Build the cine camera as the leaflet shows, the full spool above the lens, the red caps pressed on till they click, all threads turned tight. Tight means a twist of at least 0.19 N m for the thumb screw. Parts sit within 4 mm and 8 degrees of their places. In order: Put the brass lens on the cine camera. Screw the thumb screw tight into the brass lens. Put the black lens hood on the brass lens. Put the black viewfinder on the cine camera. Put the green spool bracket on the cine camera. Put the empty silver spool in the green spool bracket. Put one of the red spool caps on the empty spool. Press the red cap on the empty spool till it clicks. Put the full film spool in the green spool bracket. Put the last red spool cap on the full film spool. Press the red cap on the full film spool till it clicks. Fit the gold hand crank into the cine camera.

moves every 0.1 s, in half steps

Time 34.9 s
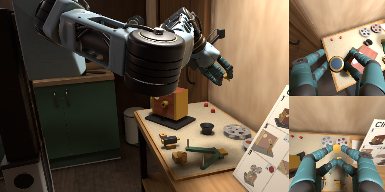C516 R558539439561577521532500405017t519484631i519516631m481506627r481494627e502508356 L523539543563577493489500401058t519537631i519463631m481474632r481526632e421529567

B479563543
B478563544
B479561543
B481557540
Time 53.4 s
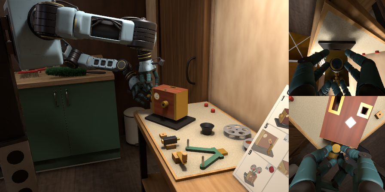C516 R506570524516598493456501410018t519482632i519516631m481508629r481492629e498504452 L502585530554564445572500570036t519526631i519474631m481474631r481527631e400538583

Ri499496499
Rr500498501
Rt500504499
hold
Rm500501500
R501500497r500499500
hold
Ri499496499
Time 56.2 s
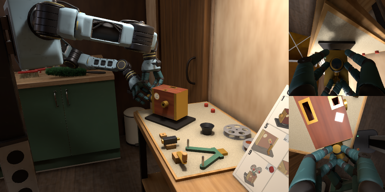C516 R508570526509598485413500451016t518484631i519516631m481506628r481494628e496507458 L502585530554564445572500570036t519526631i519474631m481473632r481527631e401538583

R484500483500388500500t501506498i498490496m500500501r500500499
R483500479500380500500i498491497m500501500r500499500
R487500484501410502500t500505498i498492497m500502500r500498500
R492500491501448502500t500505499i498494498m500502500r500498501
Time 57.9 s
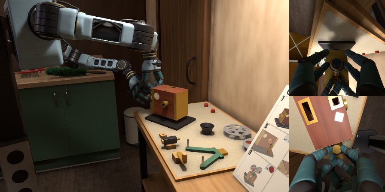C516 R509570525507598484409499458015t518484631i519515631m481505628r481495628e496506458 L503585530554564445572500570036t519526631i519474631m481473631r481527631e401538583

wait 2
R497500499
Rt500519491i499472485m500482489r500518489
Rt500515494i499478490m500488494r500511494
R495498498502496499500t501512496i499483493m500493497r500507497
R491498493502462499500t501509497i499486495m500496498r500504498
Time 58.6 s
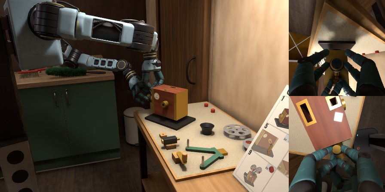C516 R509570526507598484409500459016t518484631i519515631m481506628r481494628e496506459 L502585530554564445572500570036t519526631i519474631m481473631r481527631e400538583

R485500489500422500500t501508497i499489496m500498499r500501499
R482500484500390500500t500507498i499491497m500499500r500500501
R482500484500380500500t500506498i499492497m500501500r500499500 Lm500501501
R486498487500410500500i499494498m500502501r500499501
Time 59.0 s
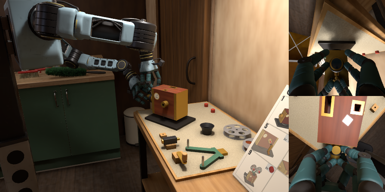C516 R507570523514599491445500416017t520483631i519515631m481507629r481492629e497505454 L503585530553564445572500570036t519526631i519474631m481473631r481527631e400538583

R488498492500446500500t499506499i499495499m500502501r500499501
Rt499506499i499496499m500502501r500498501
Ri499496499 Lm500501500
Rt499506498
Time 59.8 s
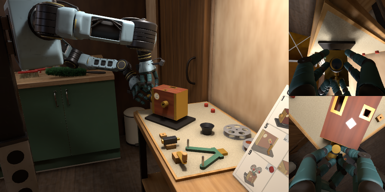C516 R506570523516598493459500409018t519482632i519516631m481509630r481490630e498504451 L503585530553564445572500570036t519526631i519474631m481473631r481527631e400538583

R500498500501514502500t499523489i500471485m500477487r500523487
R502498506501550502500t499525488i500469483m500477486r500523486
R507498512501588502500 Lm500501500
R511498515500616500500t500523489e490510543
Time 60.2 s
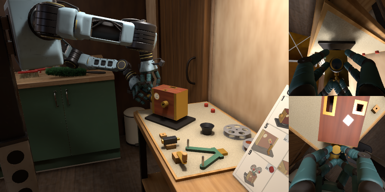C516 R507570524512599489436500423015t518484631i519515631m481505628r481495628e497505453 L503585530554564445572500570036t519526631i519474631m481473631r481527631e400538583

R512498512500618500500e490510543
R509498507500586500500e494504531
hold
R500498500
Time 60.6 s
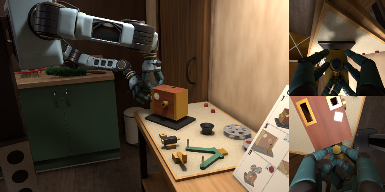C516 R509570525506599484409499459015t518484631i519515631m481505628r481495628e496506458 L503585530554564445572500570036t519526631i519474631m481474631r481527631e400538583

R497498499499506498500
hold
Lm500501500
hold
Rt501522490i499470483m500480487r500520487
Rt501517493i499477488m500487492r500514492
R497498497502500499500t501513495i499482492m500492496r500508496
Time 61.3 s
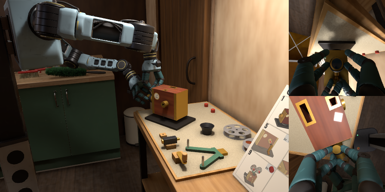C516 R509570525507598484409499460015t518484631i519515631m481505628r481495628e496506459 L503585530554564445572500570036t519526631i519474631m481474631r481527631e400538583

R491498495502472499500t501510497i499486495m500496498r500505498
R485498491502434499500t501508497i499489496m500498499r500502499
R483498485500398500500t501507498i499491497m500501500r500500499
R481498482500380500500t500506498i499492497r500499500
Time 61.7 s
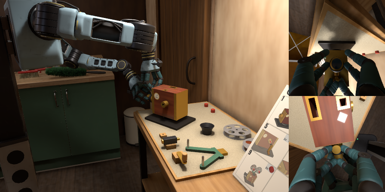C516 R508570525511599487423500436017t519483631i519515631m481507628r481493629e497506456 L503585530553564445572500570036t519526631i519474631m481474631r481527631e400538583

R485498485500400500500i499494498m500502501r500498501
R487498490500436500500t499506498i499495498
Ri499496499m500502501r500498501
Ri499496499
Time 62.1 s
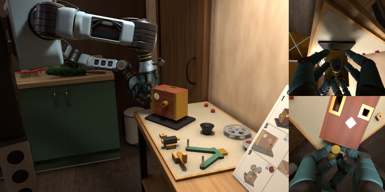C516 R506570523516599493457500410017t519482632i519515631m481508629r481492629e498505451 L503585530553564445572500570036t519526631i519474631m481474631r481527631e400538583

Rt499506499i499496499
Ri499496499m500501501 Lm500502501
Rt499510497i499492497m500497499r500503499
Rt499517494i499482493m500487494r500513494
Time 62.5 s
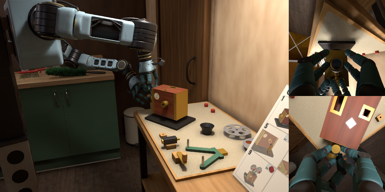C516 R506570523516599493458500409018t519482632i519515631m481509630r481491629e498505451 L503585530553564445572500570036t519526631i519474631m481474632r481527631e400538583

R499500503501512502500t499523489i499472486m500477487r500522487
R501500508501548502500t499525488i499469483m500477486r500523486 Lm500502499
R505498513501588502500
R511498515500616500500t500523489e491508545
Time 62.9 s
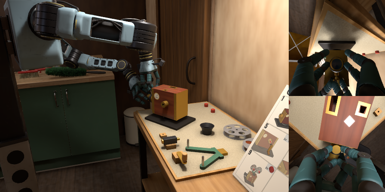C516 R507570524513599490442500419015t518484631i519515631m481505628r481495628e497505453 L503585530553564445572500570036t519526631i519474631m481474632r481527631e400538583

R512498512498618501500 Lm500501499
R508498508500586500500
R502498504500548500500
R498498501
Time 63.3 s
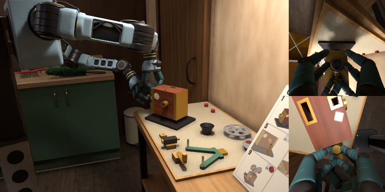C516 R509570525506599485409499458015t518484631i519515631m481505628r481495628e496506458 L503585530553564445572500570036t519526631i519474631m481474631r481527631e400538583

hold
Lm500501500
Rt501522490i499470483m500480487r500520487
Rt501517493i499477489m500487492r500513493
Rt501513495i499482492m500492496r500508496
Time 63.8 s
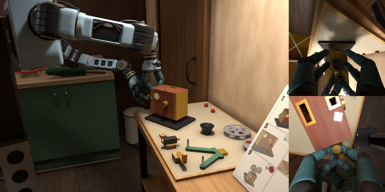C516 R509570525506599484409499460015t518484631i519515631m481505628r481495628e496506458 L503585530553564445572500570036t519526631i519474631m481474631r481527631e400538583

R491498495500472500500t501510497i499486495m500496498r500504498
R485498491502432499500t501508497i498489496m500498499r500502499 Lm500501500
R481498486502396499500t501507498i498492497m500500499r500499500
R480498483502378499500i498493497m500501500
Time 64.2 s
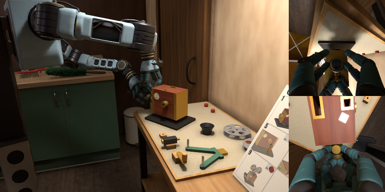C516 R507570524512599488429500430016t519483632i519515631m481507628r481493628e497506456 L503585530553564445572500570036t519526631i519474631m481474631r481527631e400538583

R485500485500400500500t500506498i498494498m500501501r500498501
R487498490500436500500i498496499m500502501 Lm500501500
Ri498496499r500498501
Ri499496499
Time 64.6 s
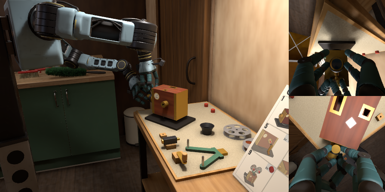C516 R506570523515599493458500409018t520482632i519515631m481509629r481491629e498505451 L502585530553564445572500570036t519526631i519474631m481474631r481527631e400538583

R496498500500498500500i499496499m500502501
Rt499506499i499496499r500498501
Rt499510497i499492497m500497499r500503499
Rt499516494i499482493m500487494r500513494
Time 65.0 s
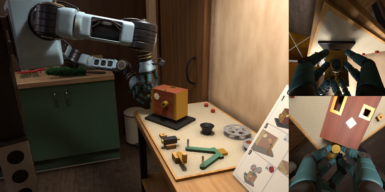C516 R506570523515599493458500409017t520482632i519515631m481509629r481491629e498505451 L503585530553564445572500570036t519526631i519474631m481474631r481527631e400538583

R498500501500512500500t499523489i499472485m500477486r500523486
R501500508500548500500t499525488i499469483m500477486r500523486e496500528
R505500513500588500500
R511498515500616500500t499523489
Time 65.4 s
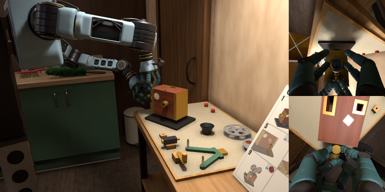C516 R507570524513599489435500424015t518484631i519515631m481505628r481495628e497505453 L503585530553564445572500570036t519526631i519474631m481474631r481527631e400538583

R512498512500618500500
R508498508500586500500
hold
hold
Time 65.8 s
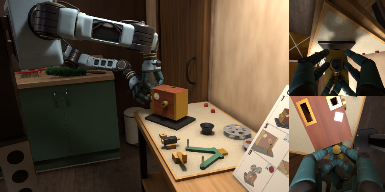C516 R509570525507599485409500458015t517484631i519515631m481505628r481495628e496507458 L503585530553564445572500570036t519526631i519474631m481474631r481527631e400538583

hold
hold
hold
R495498498500496500500t502517493i499476488m500486492r500514492
R489498494500462500500t502514495i499482492m500491496r500509496
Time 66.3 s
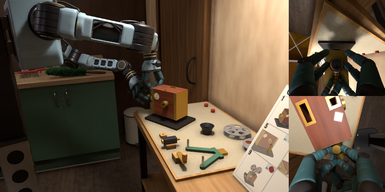C516 R509570525507599484409500458015t518484631i519515631m481505628r481495628e496507458 L503585530553564445572500570036t519526631i519474631m481474631r481527631e400538583

R483498490500422500500t501511496i498486494m500495497r500505497
R480498484500390500500t501509497i498489496m500497499r500502499e510484467
R481498482500380500500t500508498i498491497m500499500r500501500
R486498487500410500500t500507498i498493498m500501500r500499500
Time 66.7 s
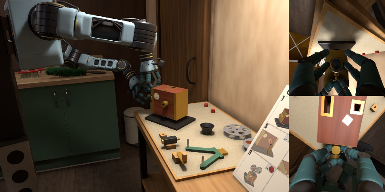C516 R507570523514599491445500417016t520483632i519515631m481507629r481493629e497505454 L503585530553564445572500570036t519526631i519474631m481474631r481527631e400538583

R488498492500446500500i498495498m500501500r500499500
Rt499507498i499496499m500502501r500498501
Rt499507498i499496499
Rt499506498i499496499m500502501r500498501
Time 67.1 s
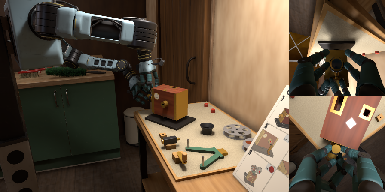C516 R506570523516599493458500409018t520482632i519516632m481509629r481491629e498504451 L503585530553564445572500570036t519526631i519474631m481474631r481527631e400538583

Ri499496498
Rt499511496i499489496m500494497r500506497
R496500500t499518492i499478490m500484491r500516491
R497500503500522500500t499525488i500469483m500475485r500525485
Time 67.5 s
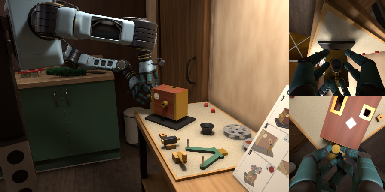C516 R506570523516599493458500409016t520483631i519515631m481506628r481494628e498504451 L503585530553564445572500570036t519526631i519474631m481474631r481527631e400538583

R501498508500560500500m500478486
R505498513501598502500m500479487r500521487
R511498515500622500500t499523489
R509498511500610500500 Lm500501499
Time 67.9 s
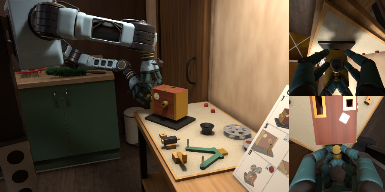C516 R508570525510599486420500440015t518484631i519515631m481505628r481495628e497506456 L503585530553564445572500570036t519526631i519474631m481474631r481527631e400538583

R505498507500574500500
hold
Lm500501500
hold
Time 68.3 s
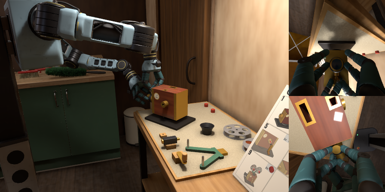C516 R509570525506599484409499459015t517484631i519515631m481505628r481495628e496507458 L503585530553564445572500570036t519526631i519474631m481474631r481527631e400538583

hold
Rt501520491i499473486m500482490r500518490
R495498498500496500500t501516494i499479490m500488494r500511494
R490498496500462500500t501512496i499484493m500493497r500507497
R483498490500422500500t501510497i499488495m500496498r500504498e508484477
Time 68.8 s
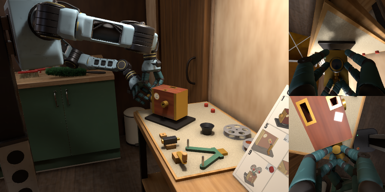C516 R508570525507599485411499455016t518483631i519515631m481506628r481494628e496507458 L503585530553564445572500570036t519526631i519474631m481474631r481527631e400538583

R481498486502390499500t501509497i499490496m500498499r500501499
R480498483502382499500t500508498i499492497m500499500r500500501
R484498487500410500500t500507498i499494498m500501501r500499501
R486498493500446500500i499495499m500502501r500499501
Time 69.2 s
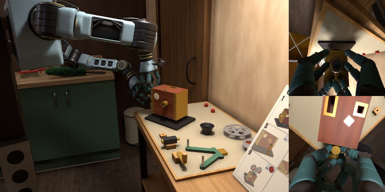C516 R507570523514599491445500417016t520483631i519515631m481507629r481493629e498504452 L503585530553564445572500570036t519526631i519474631m481474631r481527631e400538583

Rt499507498i499496499r500498500
Rt499507498i499496499m500502500r500498500 Lm500502501
Rt499506498
hold
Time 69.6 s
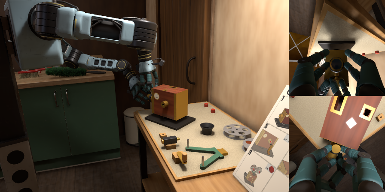C516 R506570523515599493459500409018t520482632i519515631m481509629r481491629e498504451 L503585530553564445572500570036t519526631i519474631m481474632r481527631e400538583

Ri500496499m500501501r500499501
hold
Rt499509497i500493498m500498499r500502499 Lm500501499
R497500499t499515494i500483493m500488494r500513494
R497500499500510500500t499522490i500473486m500478487r500522487
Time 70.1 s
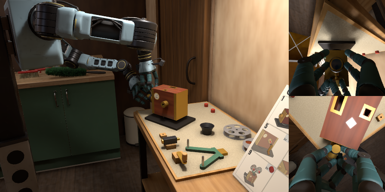C516 R506570523515599493459500409017t520482632i519515631m481507629r481492629e498504451 L503585530553564445572500570036t519526631i519474631m481474631r481527631e400538583

R502500506498546501500t499525488i500470483m500477486r500523486
R507498510498586501500i500470483
R510498513498616501500t499523489
R512498512500620500500
